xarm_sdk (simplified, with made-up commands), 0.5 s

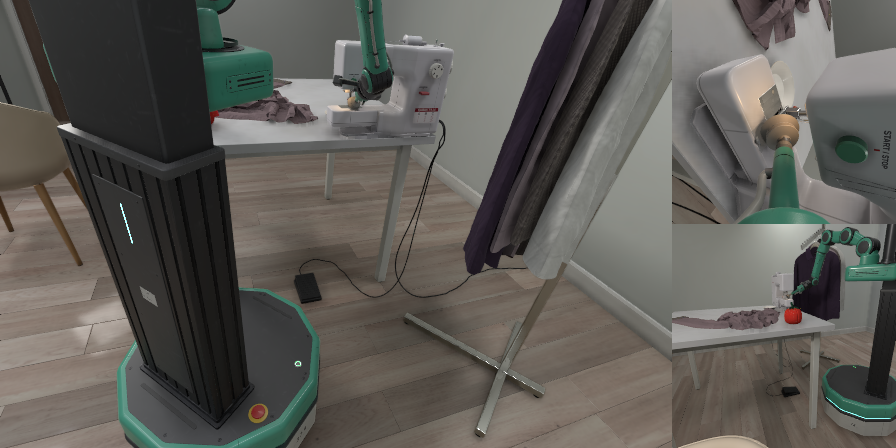R 647 -5 833, 68 57 -47, 42 22 88, 40. Camera -415 -547 1119, 74 40 -54, 51 -86 7
arm.set_servo_cartesian([647.4, -5.2, 833.3, 117.9, -4.9, 127.2])
arm.set_gripper_position(850)

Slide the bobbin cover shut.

arm.set_servo_cartesian([630.2, -14.4, 844.0, 117.4, -5.4, 127.2])
